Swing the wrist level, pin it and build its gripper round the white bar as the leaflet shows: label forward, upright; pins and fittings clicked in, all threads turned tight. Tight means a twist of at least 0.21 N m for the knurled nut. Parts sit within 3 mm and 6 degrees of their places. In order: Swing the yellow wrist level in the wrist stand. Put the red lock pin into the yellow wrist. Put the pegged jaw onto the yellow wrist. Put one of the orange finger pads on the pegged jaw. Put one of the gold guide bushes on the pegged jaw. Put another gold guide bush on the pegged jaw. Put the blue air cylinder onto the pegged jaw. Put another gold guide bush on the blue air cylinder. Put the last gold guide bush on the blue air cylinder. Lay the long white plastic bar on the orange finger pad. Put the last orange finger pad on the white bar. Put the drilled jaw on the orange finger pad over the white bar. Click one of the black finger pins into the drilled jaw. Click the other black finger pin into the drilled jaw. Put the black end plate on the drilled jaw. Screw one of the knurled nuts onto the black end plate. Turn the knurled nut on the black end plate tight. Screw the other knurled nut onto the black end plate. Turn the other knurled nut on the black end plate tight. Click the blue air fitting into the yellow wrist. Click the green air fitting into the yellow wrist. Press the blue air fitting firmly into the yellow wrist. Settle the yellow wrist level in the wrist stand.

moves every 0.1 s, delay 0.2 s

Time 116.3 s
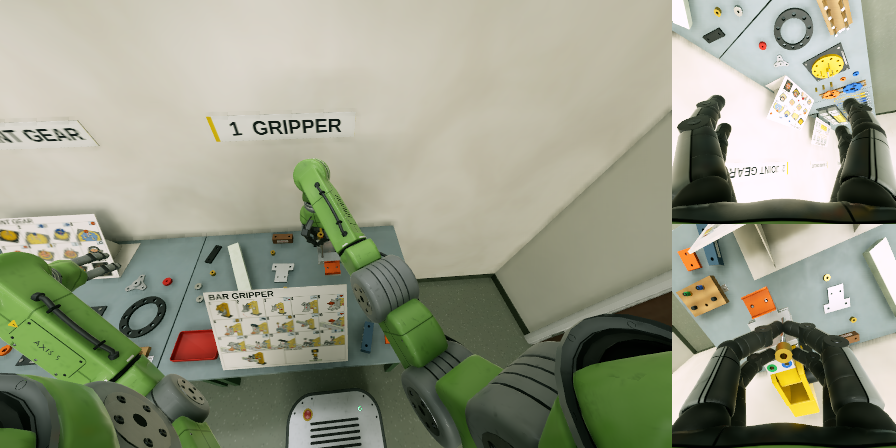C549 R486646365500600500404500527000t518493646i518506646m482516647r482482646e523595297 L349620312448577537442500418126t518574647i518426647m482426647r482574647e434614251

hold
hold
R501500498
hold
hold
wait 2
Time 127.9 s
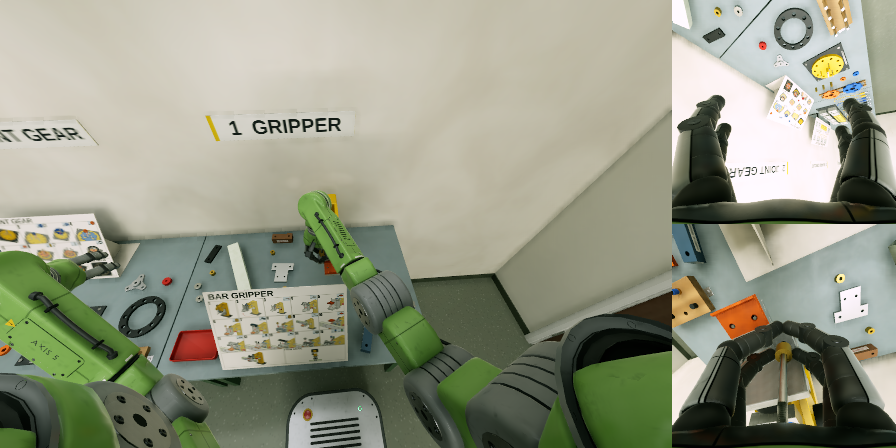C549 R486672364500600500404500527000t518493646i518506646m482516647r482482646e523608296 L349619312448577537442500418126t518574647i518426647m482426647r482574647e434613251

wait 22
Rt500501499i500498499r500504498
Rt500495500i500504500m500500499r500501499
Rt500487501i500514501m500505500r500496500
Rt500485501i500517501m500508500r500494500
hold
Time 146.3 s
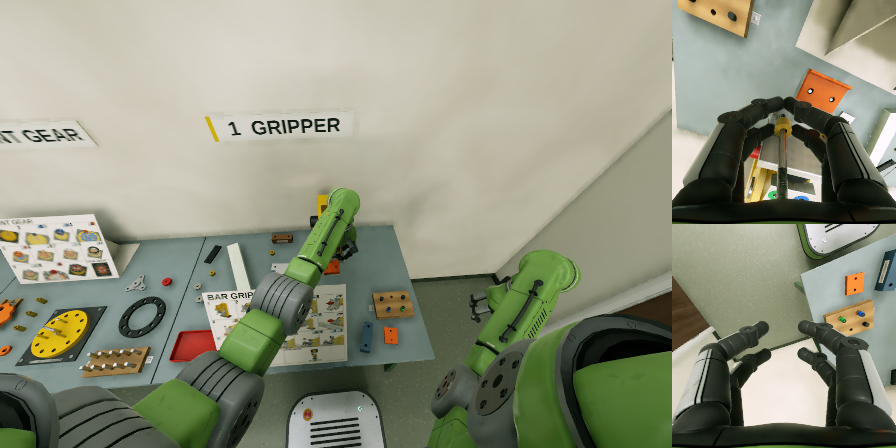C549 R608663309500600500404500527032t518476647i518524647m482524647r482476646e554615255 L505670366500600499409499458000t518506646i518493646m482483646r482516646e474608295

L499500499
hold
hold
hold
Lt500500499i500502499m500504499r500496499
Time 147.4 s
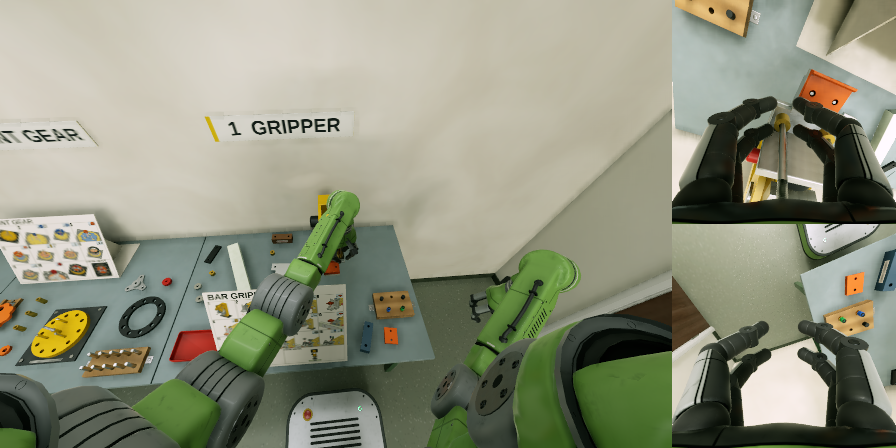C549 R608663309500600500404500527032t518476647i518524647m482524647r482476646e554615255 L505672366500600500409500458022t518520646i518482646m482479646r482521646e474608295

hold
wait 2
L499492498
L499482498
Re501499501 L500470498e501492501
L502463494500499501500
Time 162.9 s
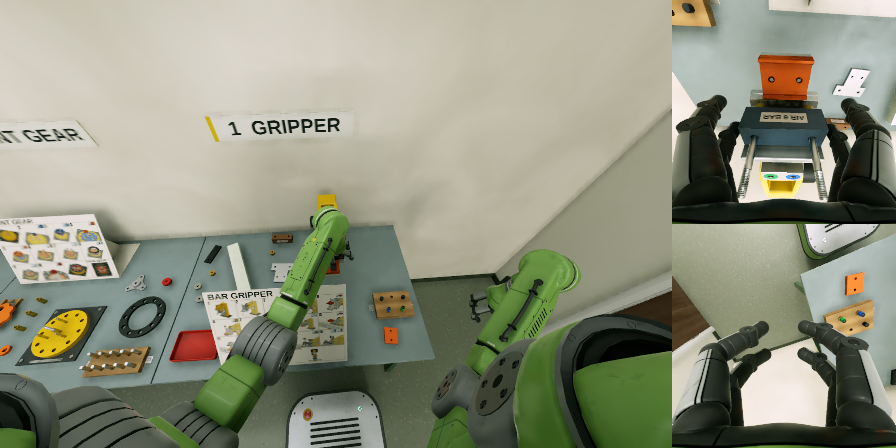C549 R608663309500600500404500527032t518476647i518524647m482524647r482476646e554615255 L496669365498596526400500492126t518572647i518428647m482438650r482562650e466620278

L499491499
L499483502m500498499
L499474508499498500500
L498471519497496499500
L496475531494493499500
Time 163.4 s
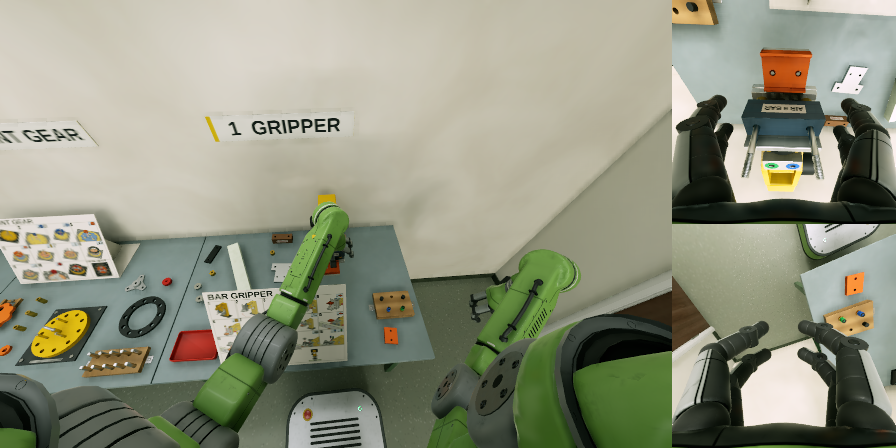C549 R608663309500600500404500527032t518476647i518524647m482524647r482476646e554615255 L496664366498596526400501491126t518572647i518428647m482428646r482572647e466619279

L492476534493491498500t500494500i500505500m500506500r500494500
L485473527494491498500t500488500i500511500m500512500r500489500
L482476515495493499500t500489500i500511500m500512500r500488500
L485481505497495499500t500492500i500511500m500512500r500489500
L491489500t500495500i500511500m500512500r500489500
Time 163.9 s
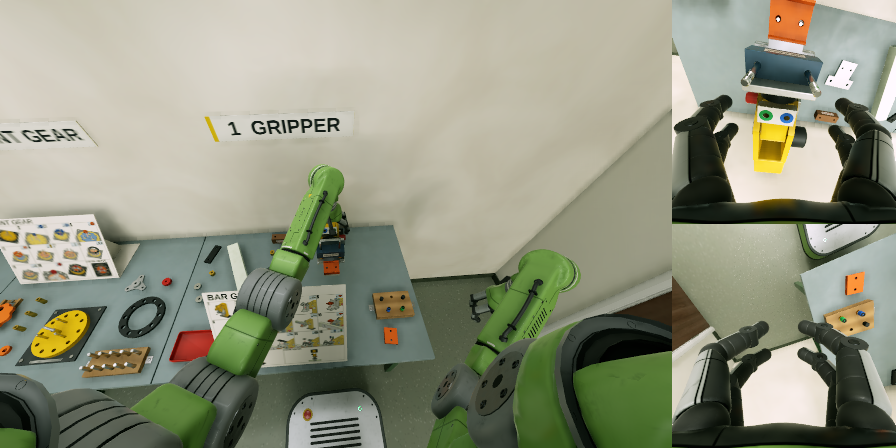C549 R608663309500600500404500527032t518476647i518524647m482524647r482476646e554615254 L491651379498599516403501478111t518563647i518436647m482437647r482563647e469603295

Lt500495500i500511500m500512500r500488500
L499498499500500500500t500495500i500511500m500512500r500488500
Lt500493500i500511500m500512500r500488500
Lt500492500i500511500m500512500r500488500
Lt500491500i500511500m500512500r500488500
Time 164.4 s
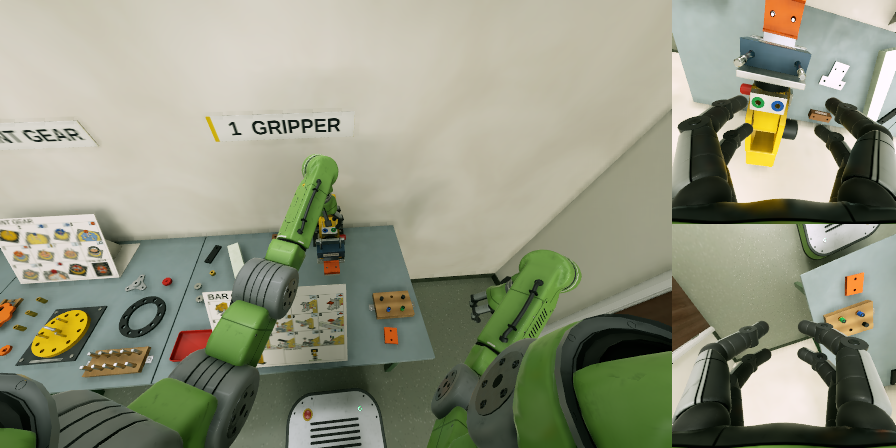C549 R608663309500600500404500527032t518476647i518524647m482524647r482476646e554615255 L489647381498599514403501475084t518553647i518453647m482455647r482545647e468599299

Lt500491500i500512500m500512500r500488500
Lt500491500i500512500m500505500r500494500
Lt500489500i500505500m500505500r500495500
Lt500488500i500506500m500504500r500496500
Lt500498499i500503499m500502499r500497499
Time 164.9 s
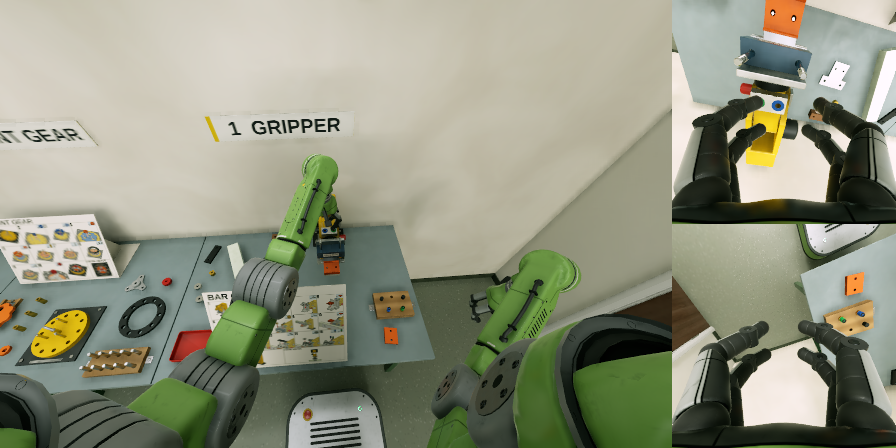C549 R608663309500600500404500527032t518476647i518524647m482524647r482476646e554615255 L489647380498599514403501475053t518539647i518470647m482470647r482530647e468599299

Lt500490497i500518495m500517495r500482495
Lt500496500i500501500m500501500r500499500
hold
Lt500500501
hold
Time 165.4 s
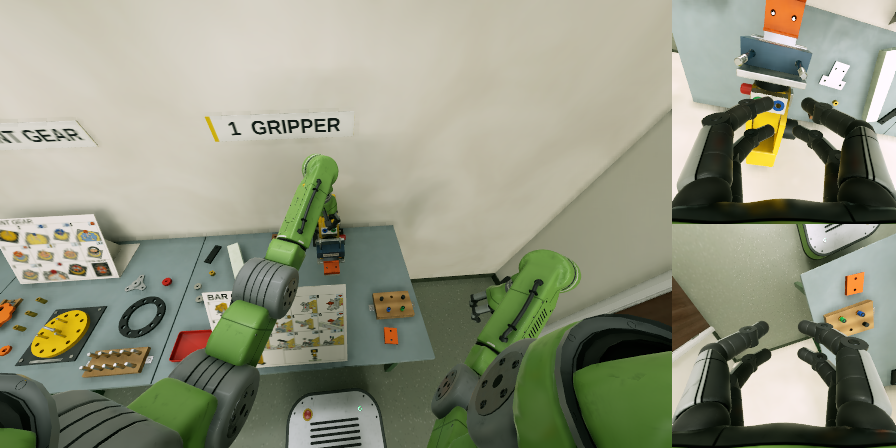C549 R608663309500600500404500527032t518476647i518524647m482524647r482476646e554615255 L489647380498599514403501475032t518526646i518479646m482479645r482521645e468599299

hold
B501501500
B505506500
B513514500
B521522499
B529530499
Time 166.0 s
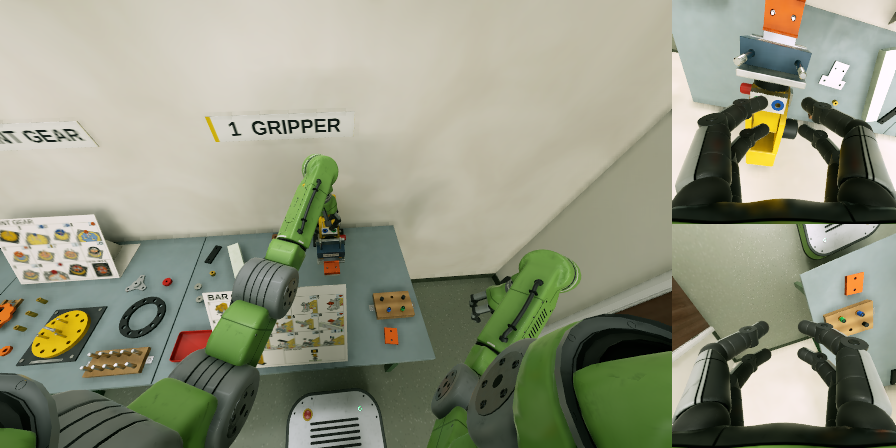C549 R607663309500600500404500527032t518476647i518524647m482524647r482476646e553615255 L488647381497599514403501475037t518526646i518474647m482474646r482526647e467599300

B535537500
B540543500
B543547499
B546549499
B546549499
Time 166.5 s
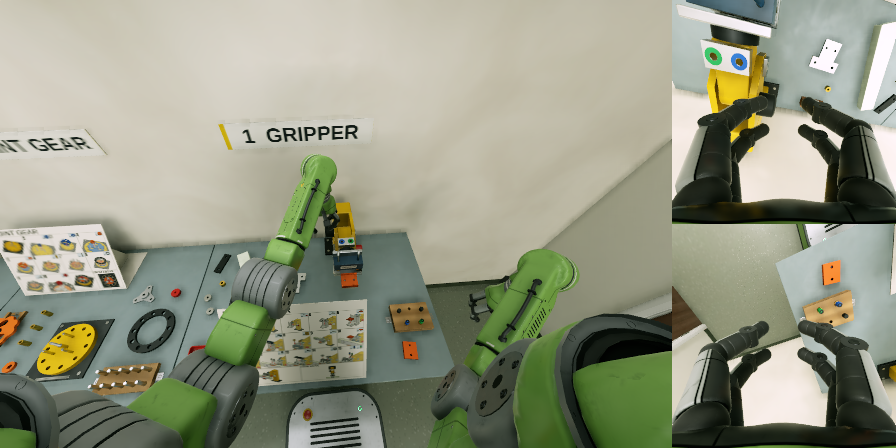C549 R607663309500600500404500527032t518476647i518524647m482524647r482476646e553615255 L488647381498599514403501475037t518526646i518474647m482474646r482526647e467599299

B545547499
B542545499
B538541500
B533535500
L500498497500500500500 B526527499
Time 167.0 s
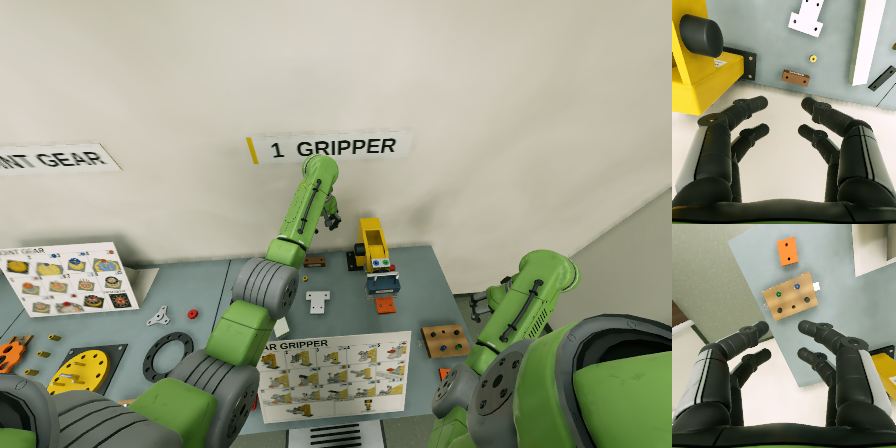C549 R608663309500600500404500527032t518476647i518524647m482524647r482476646e555615254 L489647380498599514403501475037t518526646i518474647m482474646r482526647e468599298

B518520499
B510511500
hold
hold
hold
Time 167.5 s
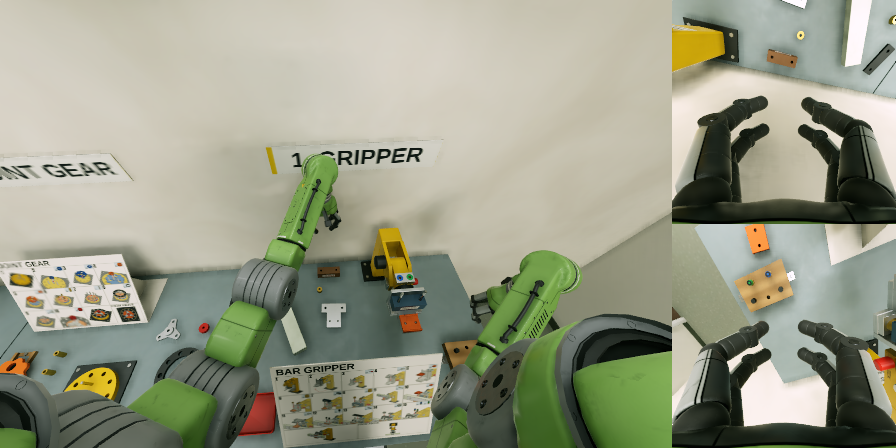C549 R609663308501600500404501527032t518476647i518524647m482524647r482476646e556614253 L489647379498599513403502475037t518526646i518474647m482474646r482526647e469598297

hold
hold
L496501501
hold
hold
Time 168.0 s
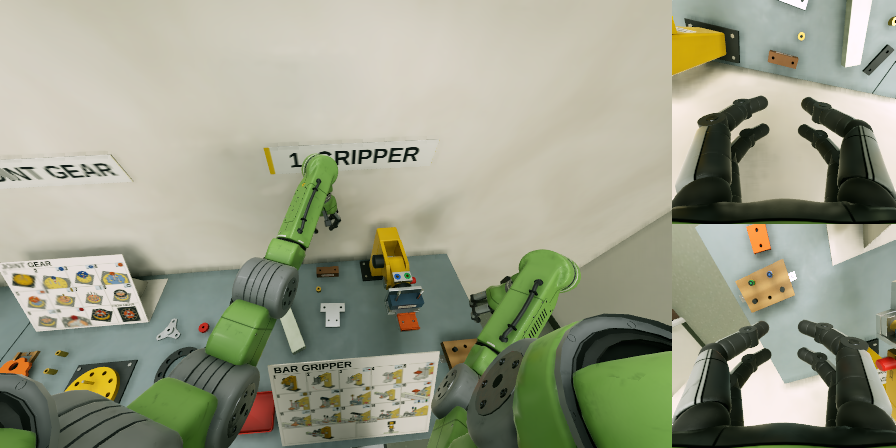C549 R607663309500600500404500527032t518476647i518524647m482524647r482476646e554615255 L488647381498599513403501475037t518526646i518474647m482474646r482526647e467598300

hold
L500505495
L498514493499499500500
L496527489498498499500
L495538485498497499500
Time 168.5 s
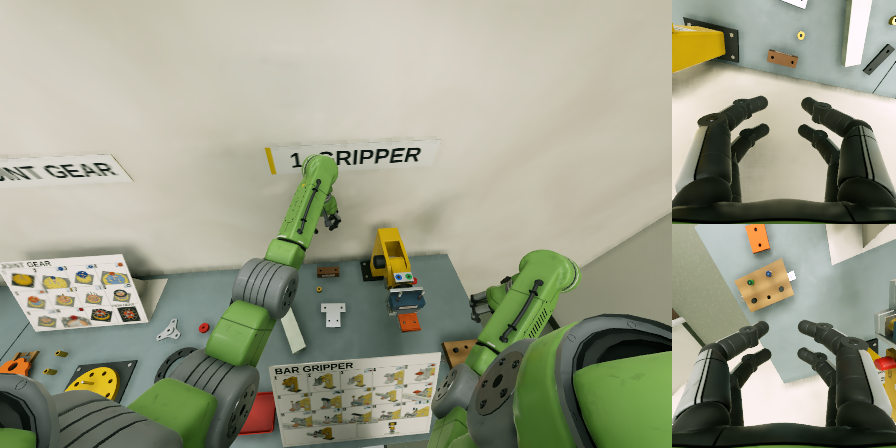C549 R608663309500600500404500527032t518476647i518524647m482524647r482476646e554615255 L488648380498599513403501475037t518526646i518474647m482474646r482526647e467599299

L495545482498496499500
L496547481498496500500
L497548480498496500500
L497548480498497499500
L496548480498497499500
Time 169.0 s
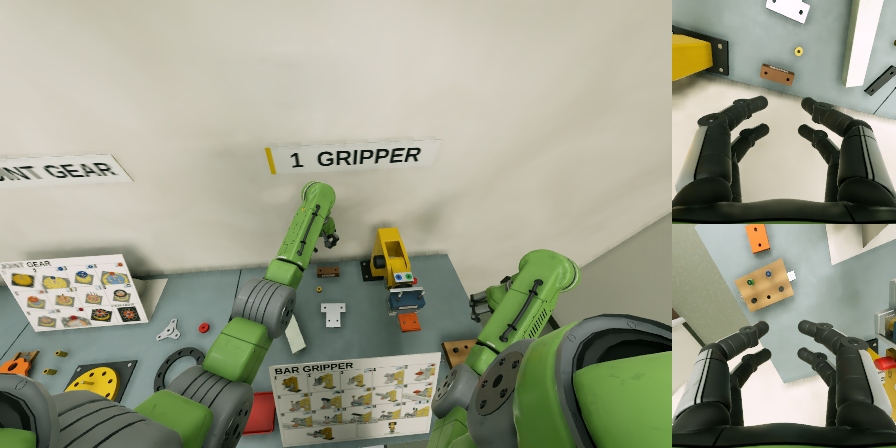C549 R608663309500600500404500527032t518476647i518524647m482524647r482476646e555615255 L487668373498600509405501469037t518526646i518474647m482474646r482526647e466609293

L495549480497496499500
L496549481497496499500
L496548481498496499500
L496547481498497499500
R499499499 L496543482498497499500
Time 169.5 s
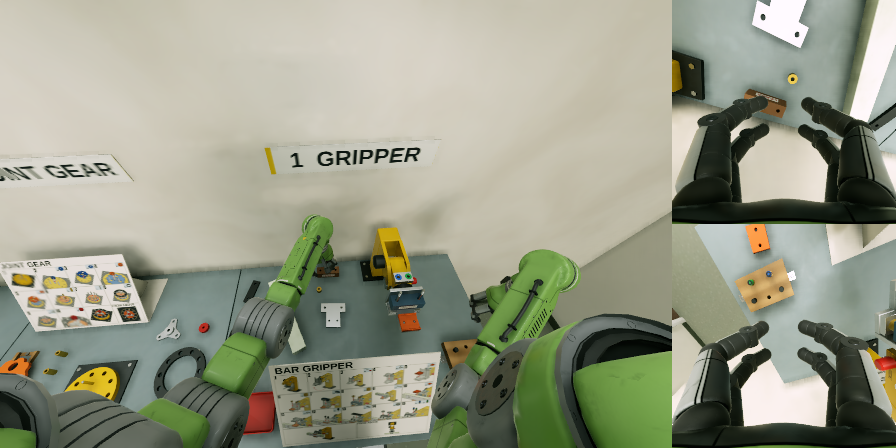C549 R608663309500600500404500527032t518476647i518524647m482524647r482476646e554615255 L485694363499600503407500463037t518526646i518474647m482474646r482526647e464619287

L497534486
L498524491500498500500
L499515495
L499509497
L499504498
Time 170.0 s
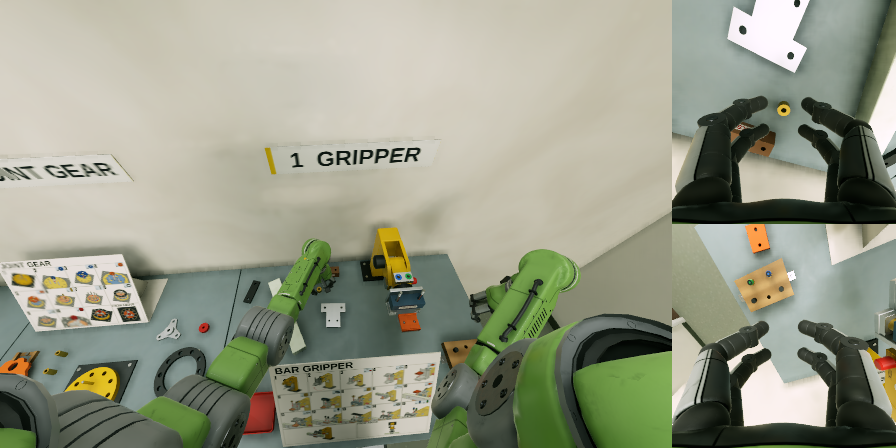C549 R608663309500600500404500527032t518476647i518524647m482524647r482476646e554615255 L484715355499600500409499458037t518526646i518474647m482474646r482526647e463625286

L499501499
hold
hold
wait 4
L499504500
L499510501500500499500
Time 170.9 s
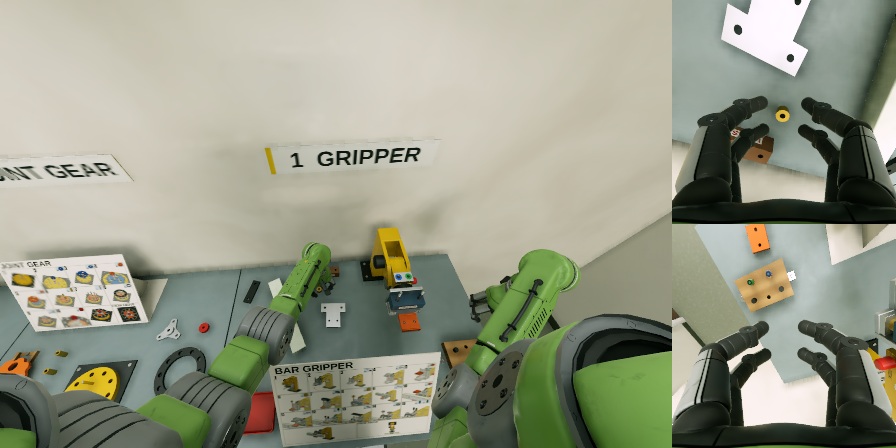C549 R608663309500600500404500527032t518476647i518524647m482524647r482476646e554615255 L484718355499600500409499458037t518526646i518474647m482474646r482526647e464626286

L499515501
L500517502t500498500i500503500m500502500r500497500
L500517501t500496500i500505500m500505500r500495500
L500514499t500496500i500505500r500495500
L499510498t500496500i500505500m500505500r500495500
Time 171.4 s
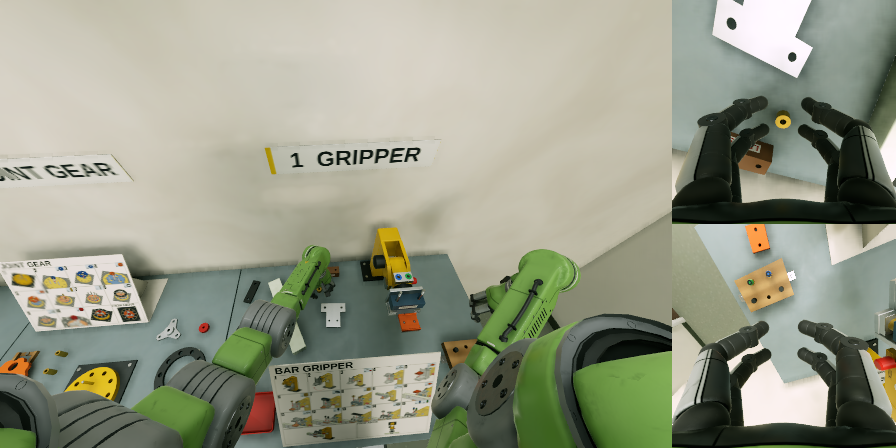C549 R608663309500600500404500527032t518476647i518524647m482524647r482476646e554615255 L484724356500600500409500458036t518526646i518474647m482475646r482525647e464625290

L499506499t500496500i500505500m500505500r500495500
Lt500496500i500505500m500505500r500495500
Lt500496500i500506500m500505500r500495500
Lt500496500i500506500m500505500r500495500
Lt500496500i500506500m500499500r500500499
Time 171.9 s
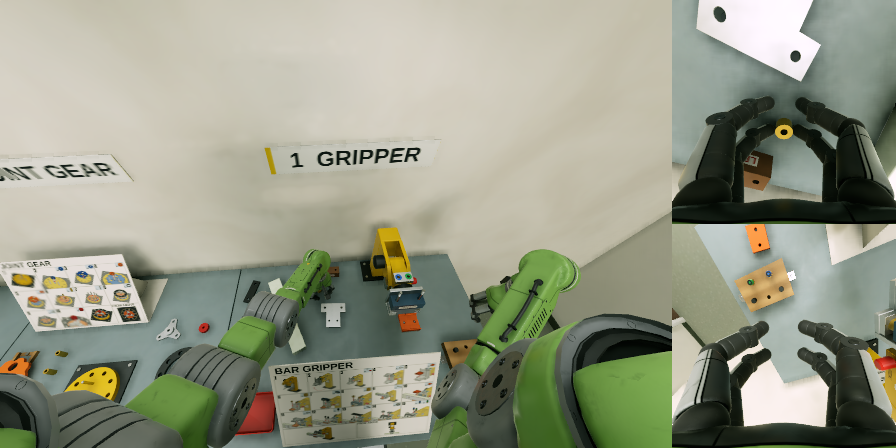C549 R608663309500600500404500527032t518476647i518524647m482524647r482476646e554615255 L484729356500600500409500458021t518519646i518482647m482482646r482518647e465624293

Lt500496500i500506499r500500499
Lt500496500i500506499m500499499
Lt500496500i500505500
Lt500496500i500504500
Lt500496500i500503500
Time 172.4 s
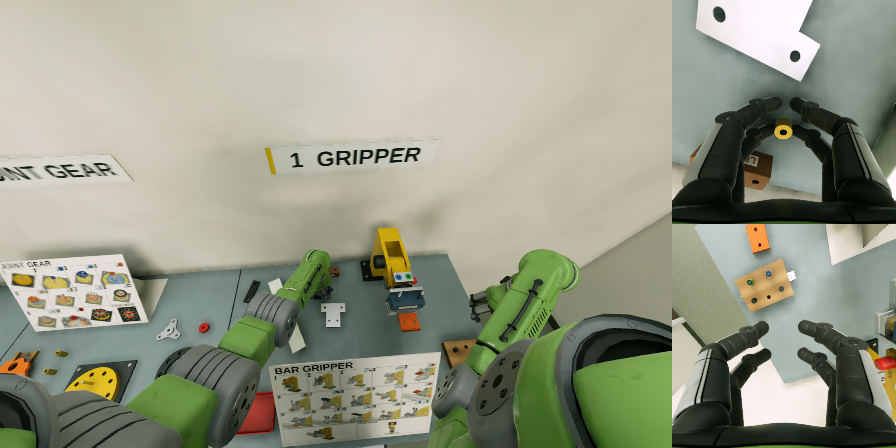C549 R608663309500600500404500527032t518476647i518524647m482524647r482476646e554615255 L484729356500600500409500458006t518513646i518491646m482482647r482517646e465624293

Lt500496500
Lt500496500i500502500
Lt500499499i500503498m500502499r500498499
L499497499t500498498i500506497m500505498r500495498
L499493499m500505499r500495499
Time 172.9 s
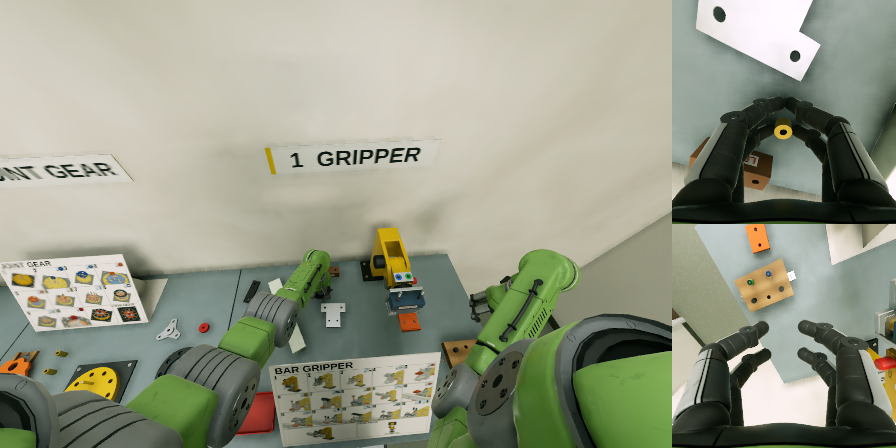C549 R608663309500600500404500527032t518476647i518524647m482524647r482476646e554615255 L484729356500600500409500458000t518507647i518494647m482482646r482517646e465624293

L499489499t500497499r500495499
L500485499i500505498
L500484499
L499486499
L499489499
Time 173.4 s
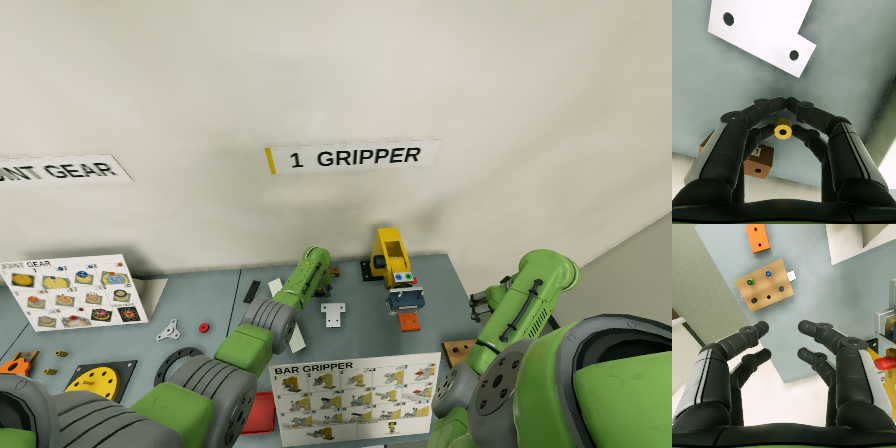C549 R608663309500600500404500527032t518476647i518524647m482524647r482476646e554615255 L484724356500600500409500458000t518508646i518495646m482483646r482516646e465625290

L500493499
L500496499499500500500
hold
hold
hold
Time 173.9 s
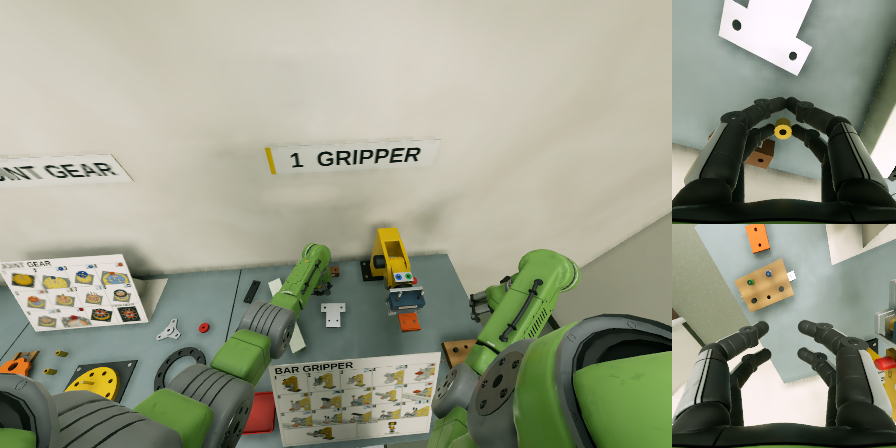C549 R608663309500600500404500527032t518476647i518524647m482524647r482476646e554615255 L484720356500600500409500458000t518508646i518495646m482483646r482516646e464625288

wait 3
L499500499
hold
hold
Lt500498499
Li500504499
hold
hold
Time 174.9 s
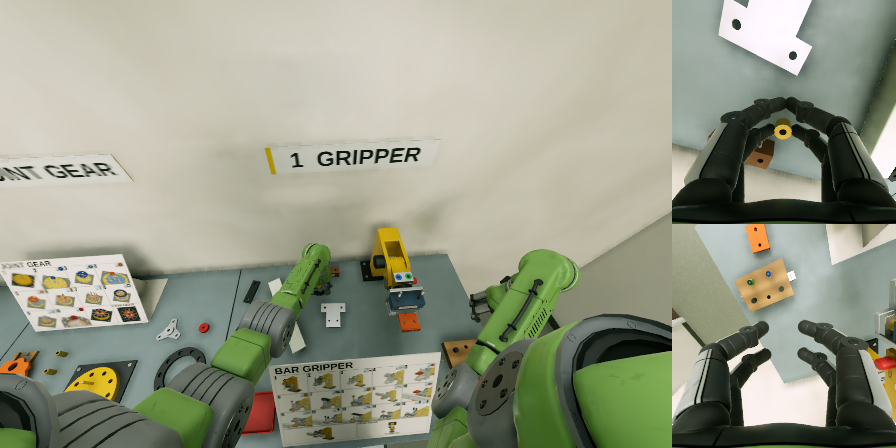C549 R608663309500600500404500527032t518476647i518524647m482524647r482476646e554615255 L484720356500600500409500458000t518508646i518495646m482483646r482516646e464625289

Li500504498
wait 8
L503492498
L507484497500502499500
L514473496500504499500
L520463495499505500500
L525456495499505500500e508493493
L526453494499505500500
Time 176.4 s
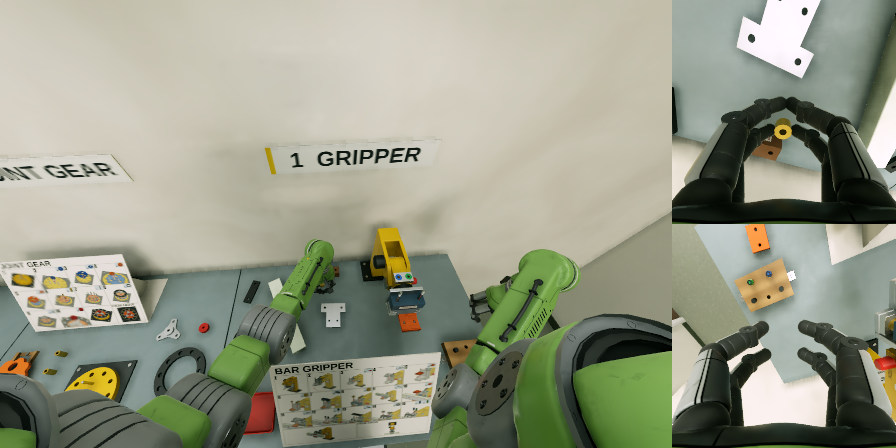C549 R608663309500600500404500527032t518476647i518524647m482524647r482476646e555615255 L489712355501600500408501461000t518508646i518495646m482483646r482516646e465624286

L527452494499506499500
L527452494498506499500
L527453493498506500500
L528453491499507500500
L529454488499508499500
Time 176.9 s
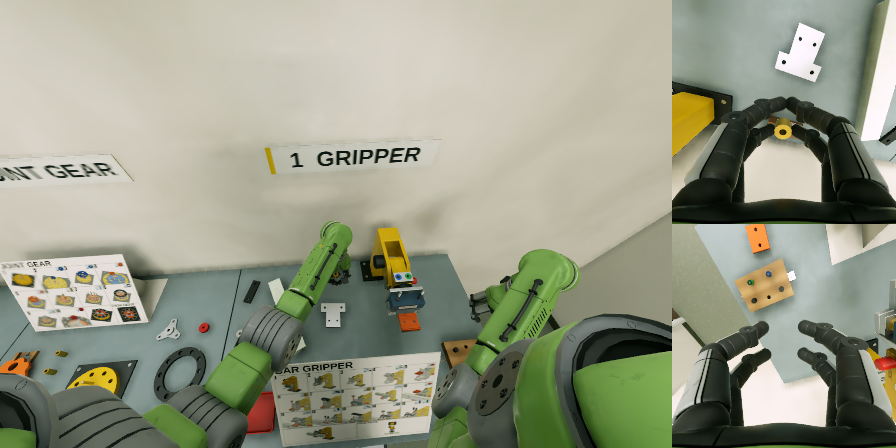C549 R608663309500600500404500527032t518476647i518524647m482524647r482476646e554615255 L503688352501600499404501471000t518508646i518495646m482483646r482516646e469619283

L529455486498508499500
L529457484499508500500
L530458482499509500500
L531459479499510500500
L532461477499511500500
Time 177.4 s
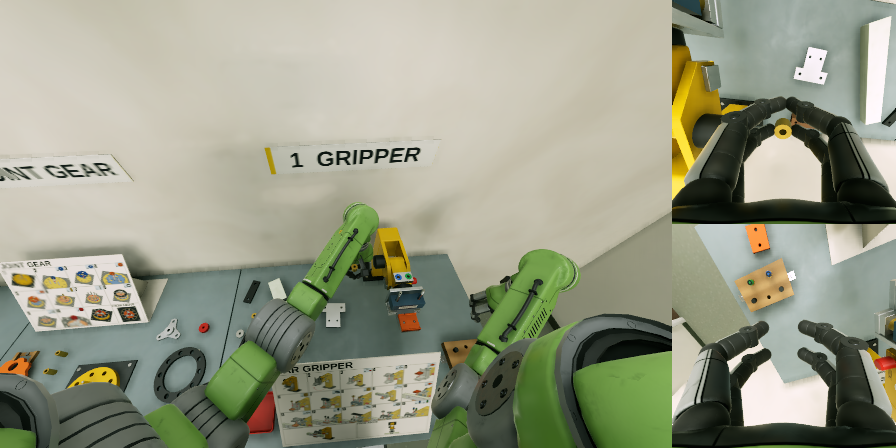C549 R608663309500600500404500527032t518476647i518524647m482524647r482476646e554615255 L518664345501600498401501485000t518508646i518495646m482483646r482516646e475609282

L532466472499512500500
L532470467500513500500t500498499
L531478461501515500500
L529485458501516500500
L523492463501514500500
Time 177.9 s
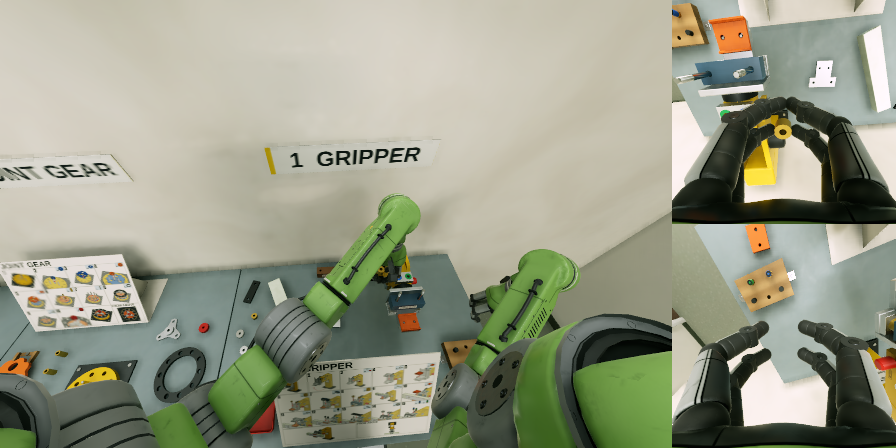C549 R608663309500600500404500527032t518476647i518524647m482524647r482476646e554615255 L535646331501600498400501507000t518508646i518495646m482483646r482516646e482599277

L517496471501510500500
L510502483500506500500
L504504493
L500504498i500503499
Le501504500
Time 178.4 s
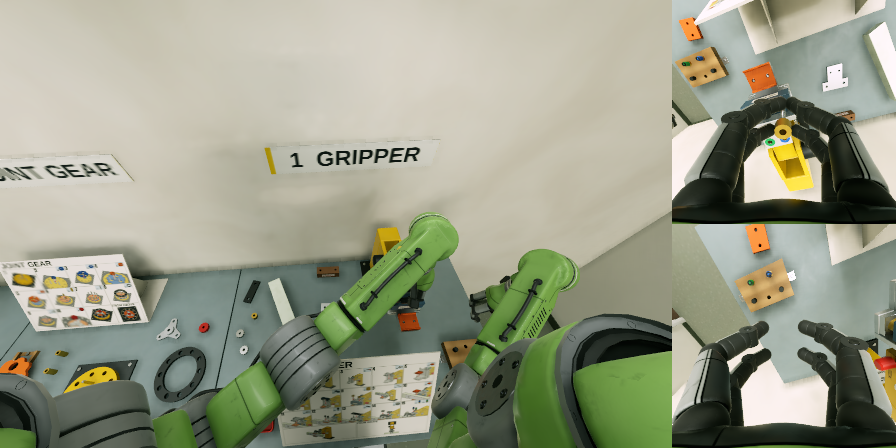C549 R607663309500600500404500527032t518476647i518524647m482524647r482476646e554615255 L545644317500600500403500526000t518508646i518496646m482483646r482516646e486598270

hold
L499499498i500503498
hold
hold
hold
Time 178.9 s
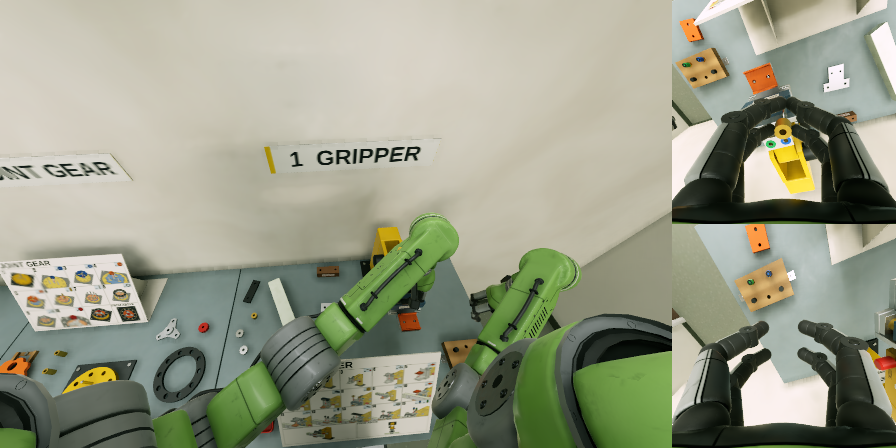C549 R608662309500600500404500527032t518476647i518524647m482524647r482476646e554614255 L545644317500600500403501526000t518508646i518495646m482483646r482516646e486599270

Lt500498499
hold
L498499500
hold
hold
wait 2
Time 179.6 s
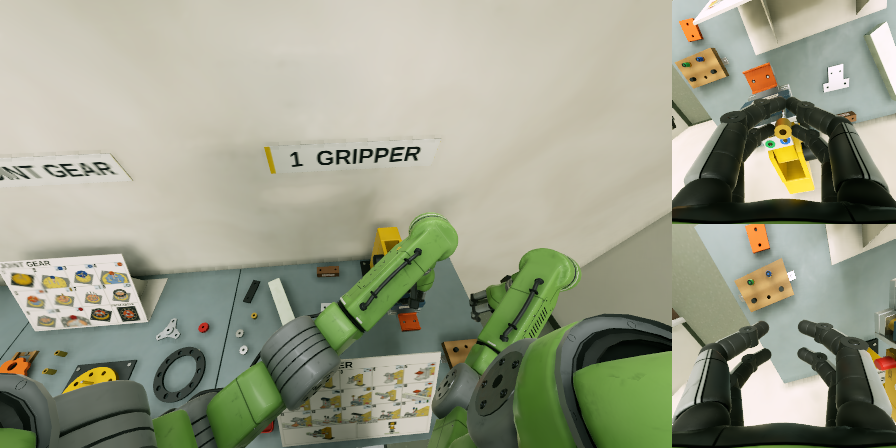C549 R608662309500600500404500527032t518476647i518524647m482524647r482476646e554614255 L545645317500600499403501526000t518508646i518495646m482483646r482516646e486599270

hold
hold
Li500504499
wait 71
L499502498500501500500
L498505498
L498506499500501500500
L499506499
L499507499
L499509498
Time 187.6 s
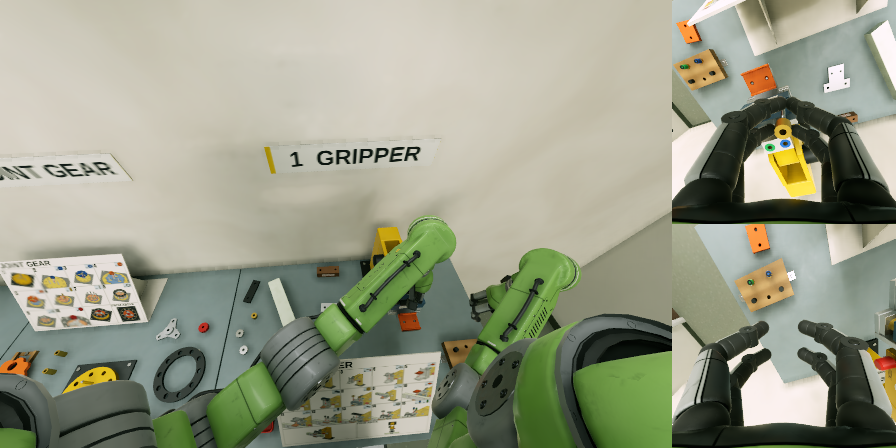C549 R608662309500600500404500527032t518476647i518524647m482524647r482476646e554614255 L545647317500600499404500527000t518508646i518495646m482483646r482516646e486600270

L499510499
L499509499
L499507499
L499506498
L499503499
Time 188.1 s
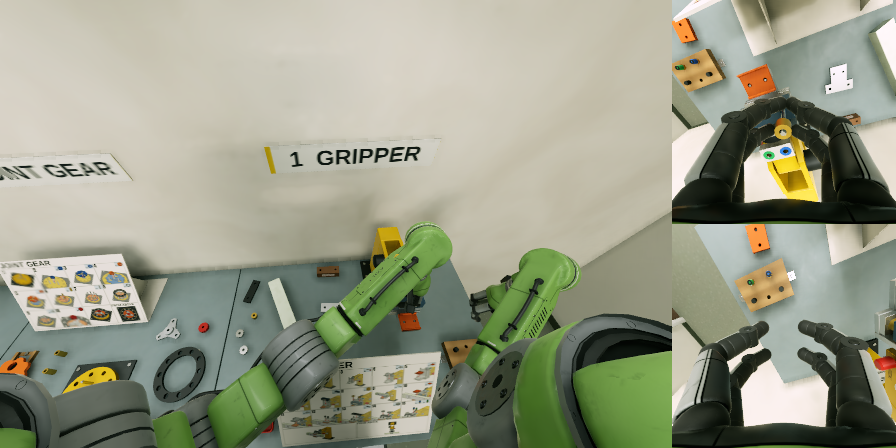C549 R608662309500600500404500527032t518476647i518524647m482524647r482476646e554614255 L545652317500600499404500527000t518508646i518495646m482483646r482516646e486603269

hold
L499499499
hold
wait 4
L499506499
L499512499
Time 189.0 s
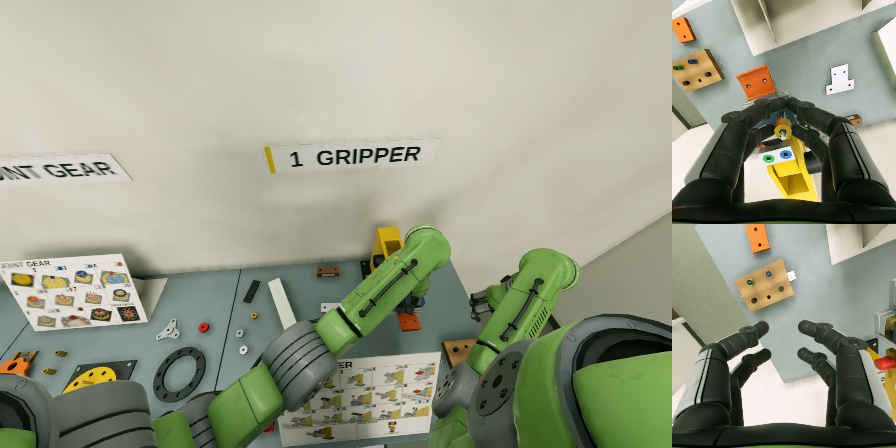C549 R608662309500600500404500527032t518476647i518524647m482524647r482476646e554614255 L545653317500600499404500527000t518508646i518495646m482483646r482516646e485604269

L499516498
L499515498
L499512499
L499507499
hold
